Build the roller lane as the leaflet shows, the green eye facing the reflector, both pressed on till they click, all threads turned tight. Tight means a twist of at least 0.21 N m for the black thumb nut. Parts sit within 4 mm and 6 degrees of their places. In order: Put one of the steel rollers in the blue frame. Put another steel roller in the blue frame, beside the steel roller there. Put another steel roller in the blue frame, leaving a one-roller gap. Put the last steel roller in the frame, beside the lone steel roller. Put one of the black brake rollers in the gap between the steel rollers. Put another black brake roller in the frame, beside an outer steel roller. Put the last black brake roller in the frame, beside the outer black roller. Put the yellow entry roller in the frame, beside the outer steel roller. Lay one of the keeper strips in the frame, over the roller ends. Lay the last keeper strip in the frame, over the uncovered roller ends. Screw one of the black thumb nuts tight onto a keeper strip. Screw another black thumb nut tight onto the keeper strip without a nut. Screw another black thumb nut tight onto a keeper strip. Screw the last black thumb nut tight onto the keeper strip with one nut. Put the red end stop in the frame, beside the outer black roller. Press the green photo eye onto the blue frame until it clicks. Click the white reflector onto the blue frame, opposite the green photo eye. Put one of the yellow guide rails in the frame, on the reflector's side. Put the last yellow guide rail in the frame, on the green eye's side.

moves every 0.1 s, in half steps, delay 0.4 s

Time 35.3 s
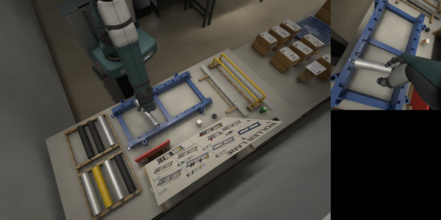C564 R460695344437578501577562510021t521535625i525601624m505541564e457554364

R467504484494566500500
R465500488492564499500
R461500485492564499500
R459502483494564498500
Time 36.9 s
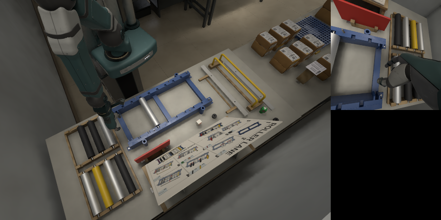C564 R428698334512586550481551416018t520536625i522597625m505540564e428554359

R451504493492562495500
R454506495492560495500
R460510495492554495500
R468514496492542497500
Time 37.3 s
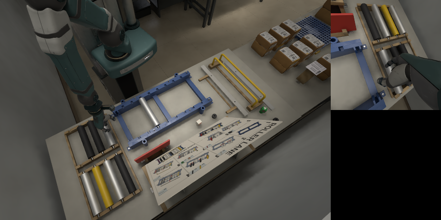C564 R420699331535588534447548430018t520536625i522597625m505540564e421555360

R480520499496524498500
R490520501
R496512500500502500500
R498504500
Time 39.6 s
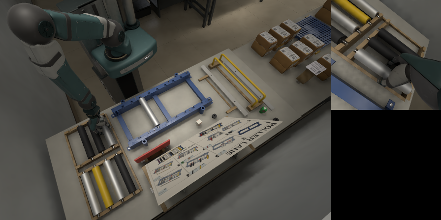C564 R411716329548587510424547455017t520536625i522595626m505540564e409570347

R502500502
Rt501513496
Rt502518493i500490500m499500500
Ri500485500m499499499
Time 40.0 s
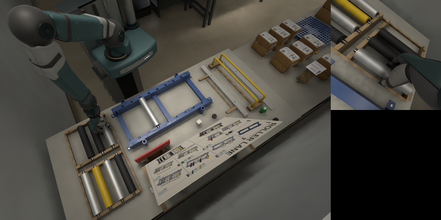C564 R411716329547587510424546455016t520536625i521593626m506540564e409570347

Rt502519490m498499498
Rt502522489m499498498
Rm500498498
Rt502521489m501499498
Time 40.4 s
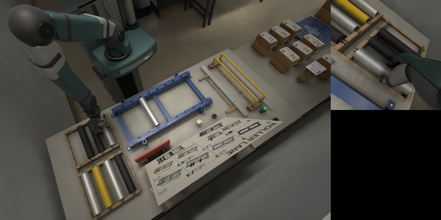C564 R411716329548587510424547455007t521544623i521590626m506541565e409570347

Rt503520490m502500499
Rt504519490i500487500m502502500
hold
hold
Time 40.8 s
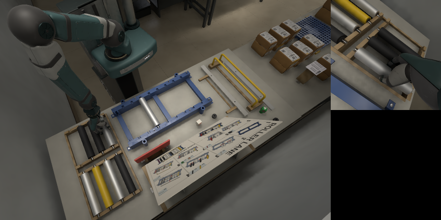C564 R411716329548587511424547455005t521545622i521590626m505539563e409570347

R502486498
R502466498500500500500
R508440501500494500500
R515426509502486502500t503516491i499484500m498499503
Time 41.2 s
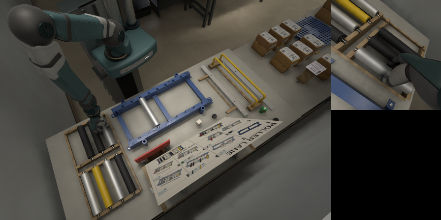C564 R411716330548587511424547455005t522545622i521591625m507540562e409570347

R523434514504476502500t502515492m497499505
R531454518506466504500m496500505
R535470520506462504500t501515492
R535476520506462504500t500515493m500502500
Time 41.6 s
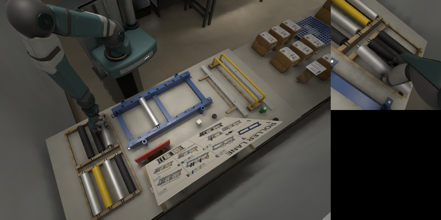C564 R412708330547587512425547453004t524548621i522594625m507541562e414560355

R535478520506462504500m503502497
R535480518506462502500
R535482518506462502500m502499497
R535482514504462502500t502515492m502497497
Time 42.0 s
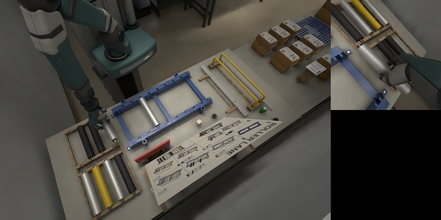C564 R418699334541588526437548439004t524548621i522594625m502540567e420554362

R535482512504462502500
R535484508504462502500m501497499
R535486508504460502500t500515492m499499501
R533488508504460502500m498501503
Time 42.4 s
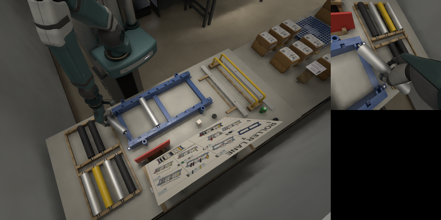C564 R424695339530587540455550426004t524548621i521594625m506541563e425551365

R533488508504462502500
R535488508504462502500
R535490510504462502500
R535492510504462502500
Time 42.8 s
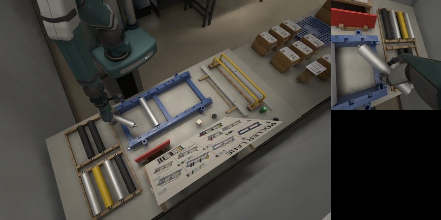C564 R431692341515586549477552418003t524548621i521594625m506538562e430549368

R535492510504462502500
R533492510502462502500
R533494512502462502500
R533494514504462502500
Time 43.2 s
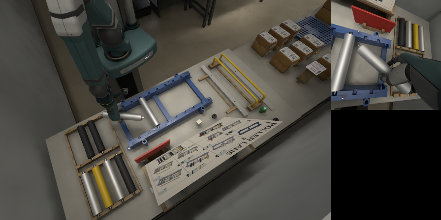C564 R437690343500584554500554416003t524549621i521594625m505539564e434548369

R533496514504462502500
R531496514504462502500
R531498516502462502500
R531498516502462502500
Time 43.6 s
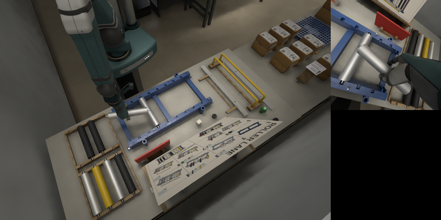C564 R443689346484583554523556421003t524549621i522594625m505539564e439547371

R529498516504462502500
R529498514504462502500
R529500510502462502500
R531500508502462500500
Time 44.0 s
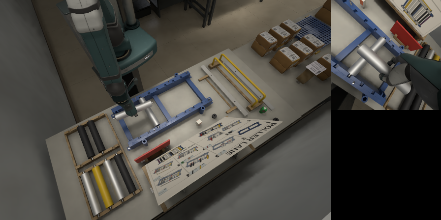C564 R449689348468581549543559431003t524549621i522594625m505539564e443547372

R531500508504462502500
R531500508504462502500
R528502506504462500500
R528504506502462500500
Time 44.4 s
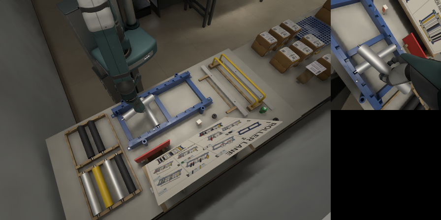C564 R454689351455580541560561447003t524549621i522594625m505539564e448548372

R528504506504462500500
R530504506504462502500
R530506506504462502500
R528508504504462500500
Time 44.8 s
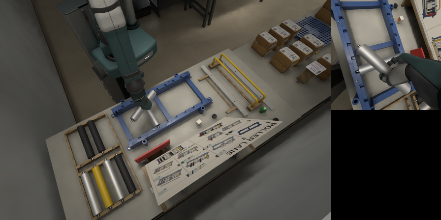C564 R460689352444578529571562468003t524549621i522594625m505539565e453549372

R528508504504460500500
R528508504504460500500
R530508502504462500500
R530510502504462500500
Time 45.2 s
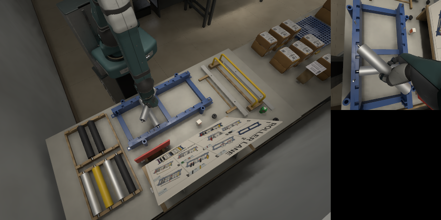C564 R467691353437577512577564493003t524549621i522594625m505539565e459551372

R530512504504462502500
R528512506504464502500
R525514506504468502500
R520518505504472500500
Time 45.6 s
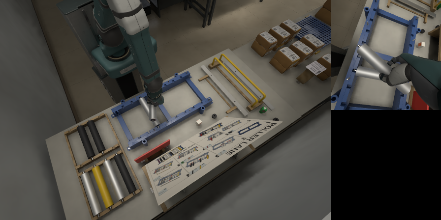C564 R473693353436577498576564514003t524549621i522594625m505539565e465553371

R512522503502482500500
R504522502500492500500
R500514500
R498504498
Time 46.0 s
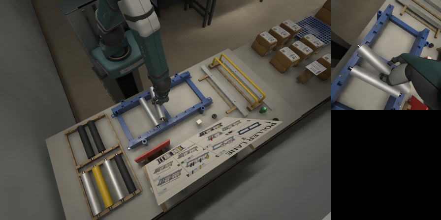C564 R479696354437576485569564534003t524549621i522594625m505539565e472556371

R498498498500500500500
hold
R498500498500498498500
R496508496500494496500
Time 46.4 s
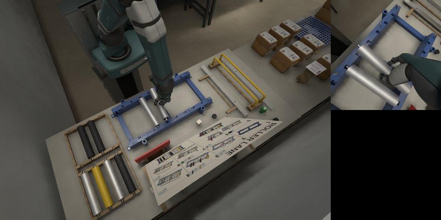C564 R481700355438576482567563539003t524549621i522594625m505539565e474559370

R492516495498490494500
R489522493498486494500
R491526493498486494500
R494526494498490496500
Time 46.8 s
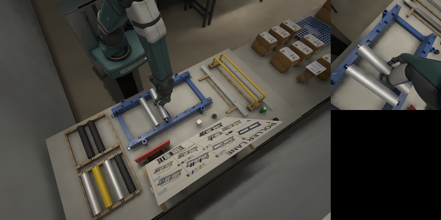C564 R480701354439577480567563540003t524549621i522594625m505539565e474559369

R498522498
R498512500
R500504500
Rt502514492m501502498
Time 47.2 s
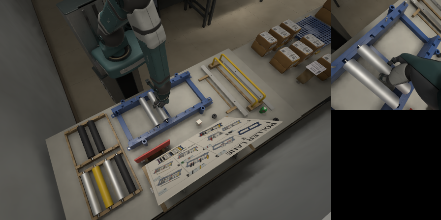C564 R479706353444579473565561544003t524549621i522594625m505539565e476562366

Rm501503498
Rm501503498
Rm501502500
Rm500500501
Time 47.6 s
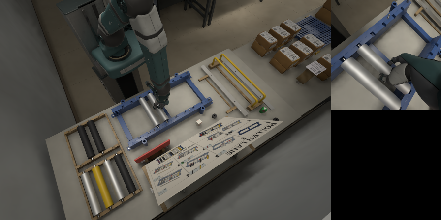C564 R479708353444579473565561545004t524549621i522594625m505540563e477563365

Rt501514492m499497503
Rt498480505i500502500m498496504
Rt497468506i500503500m498496504
Rt498463506i500504500
R498502498t499490502m500501500
Rt501510499i500498501m501502498
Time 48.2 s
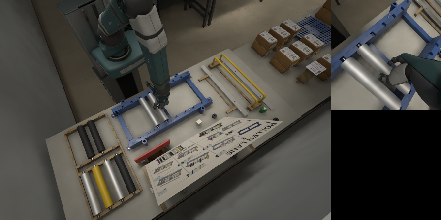C564 R479708353444579473565561545005t524547621i522595625m505539565e477563365

Rt501516498i500497500m502504496
Rt501512498m503504496
Rt502517496i500496499m502504496
Rt502517496i500495500m500500499
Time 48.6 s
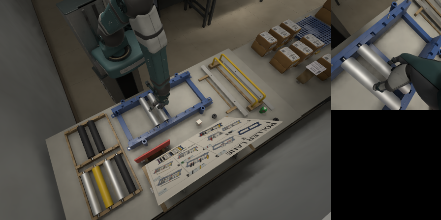C564 R479708353444579473565561545031t522522627i522598625m504539566e477563365

Rt501509498m498497503
Rt500497501i500495501m497496504
Rt499492502i499495502m496497505
Rt499492502m497498505
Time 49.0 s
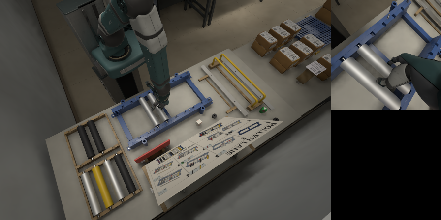C564 R479708353444579473565561545014t524541623i522596624m507543561e477564365

Ri499495502m499500503
Rm503502499
Ri499494501m504504497
R498500500t500499500i499494500m504504496
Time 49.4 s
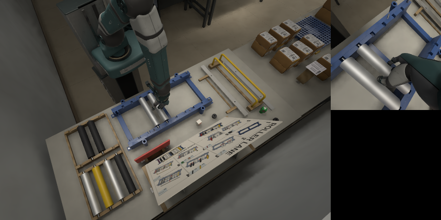C564 R479708353444579473565561545015t523537624i521596625m503538567e477563365

R502494502500498500500i500498499m504504495
R509484507500496500500i501500498
R511464507500496500500i502500498m500499498
R504448504i502498499m497497501
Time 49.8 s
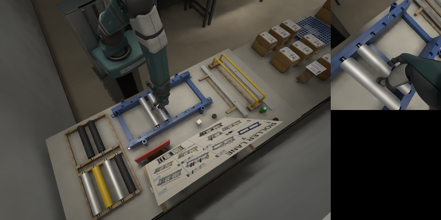C564 R479708353444579473565561545019t523535625i521595625m506541564e477563365

R483444485502500502500i502495501m497497503
R459450461504504502500i501494503
R438462438506508502500i499495503
R423474425506512502500t499501500i498500501
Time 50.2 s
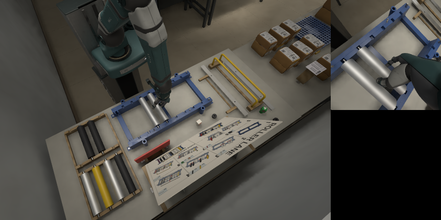C564 R481702354445579471564561546020t523534625i522597623m507542561e474558370

R416480420508512501500t498501500i498503500
R416484420508510499500
R418484422508506499500i500502500
R422484423506504498500
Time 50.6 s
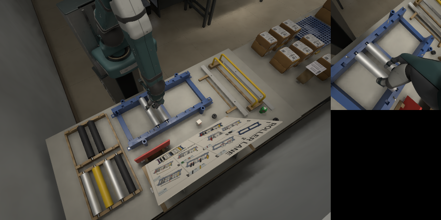C564 R468693343443579477566560545017t523535625i522592626m506540564e462554367

R433486433506504498500i500501500
R446488446504502498500t499501500
R470492466
hold
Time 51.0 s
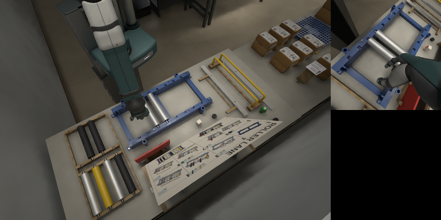C564 R448689324443581485569557544018t521535625i521595626m506540564e449555360

R504500500500500500500
hold
hold
hold
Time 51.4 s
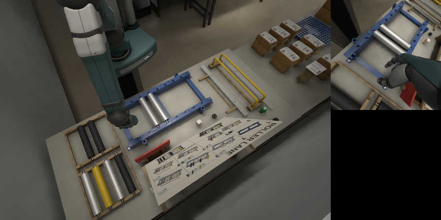C564 R442688319444582487570556545017t520536625i521596626m506540564e444556357

hold
hold
hold
B503500503
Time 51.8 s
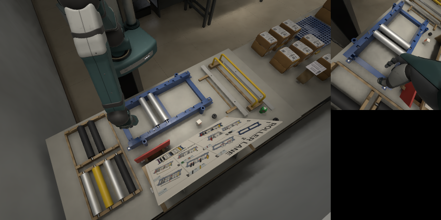C564 R442688319444581487570556545017t520536625i521596626m506540564e445556357

B512500516
B526501534
B536502547
B538502548
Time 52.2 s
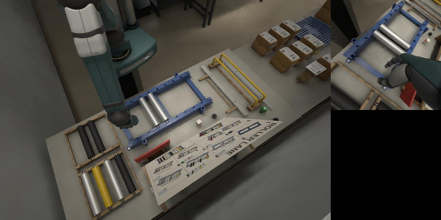C564 R443688319444581487570556545017t520536625i521596626m506540564e445556357

R504500500 B529501536
B515500517
R494498502 B508500495
B512500475
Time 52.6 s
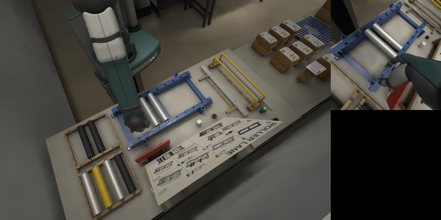C564 R464688312445581480564556553017t520536625i521596626m506540564e461556350

B521499456
R502502496 B529499442
B534498435
R496500500 B535498434
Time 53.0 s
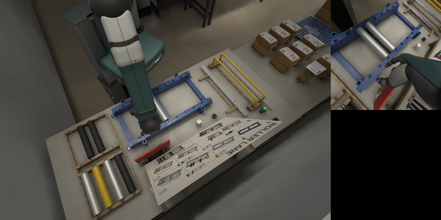C564 R468688309446582480564556553017t520536625i521596626m506540564e465556346

B532498439
B526499452
B517499469
R500498502 B507500487
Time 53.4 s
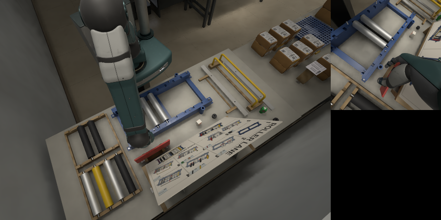C564 R459688295443581490572556541017t520536625i521596626m506540564e463556333

R503498503
hold
hold
hold
